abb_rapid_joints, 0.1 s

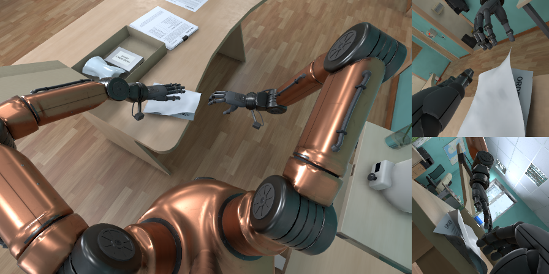R joints 35 49 1 111 -104 -60 12, 448 -176 781, 29 54 -79, 38 69 62, 66, tips 12 0 104, 18 78 106, 3 79 105, -10 79 102. L joints 35 64 50 101 -51 21 -38, 508 14 792, 6 -16 -99, -32 93 -17, 24, tips 46 -87 62, 23 -119 82, 3 -129 86, -15 -122 82. Torso joints 32. Camera 41 -17 1401, 43 -12 -90, -26 -97 0
T_ROB_R: MoveAbsJ [34.9,49.4,0.9,110.6,-103.7,-59.8,12.3], vmax, fine, tool0;
T_ROB_R: g_MoveTo 65.9;
T_ROB_R: Set_thumb [12.3,0.0,104.1];
T_ROB_R: Set_index [18.0,78.3,105.5];
T_ROB_R: Set_middle [3.5,78.5,105.4];
T_ROB_R: Set_ring [-10.4,79.1,102.0];
T_ROB_L: MoveAbsJ [34.6,64.5,49.6,101.3,-50.9,21.4,-38.2], vmax, fine, tool0;
T_ROB_L: g_MoveTo 24.1;
T_ROB_L: Set_thumb [46.3,-87.3,62.2];
T_ROB_L: Set_index [22.6,-119.5,81.6];
T_ROB_L: Set_middle [3.4,-128.5,86.0];
T_ROB_L: Set_ring [-14.8,-121.7,82.0];
Set_torso [32.4];

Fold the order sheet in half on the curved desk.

T_ROB_R: MoveAbsJ [35.0,49.5,1.0,110.6,-103.7,-59.9,12.2], vmax, fine, tool0;
T_ROB_R: g_MoveTo 66.1;
T_ROB_R: Set_thumb [12.5,0.5,104.0];
T_ROB_R: Set_index [17.9,79.2,105.4];
T_ROB_R: Set_middle [3.5,78.4,105.4];
T_ROB_R: Set_ring [-10.4,78.6,101.9];
T_ROB_L: MoveAbsJ [33.5,65.2,49.4,99.1,-50.6,21.9,-37.9], vmax, fine, tool0;
T_ROB_L: Set_thumb [46.1,-87.4,62.2];
T_ROB_L: Set_index [22.5,-119.4,82.6];
T_ROB_L: Set_middle [3.3,-128.7,85.8];
T_ROB_L: Set_ring [-14.9,-121.3,81.8];
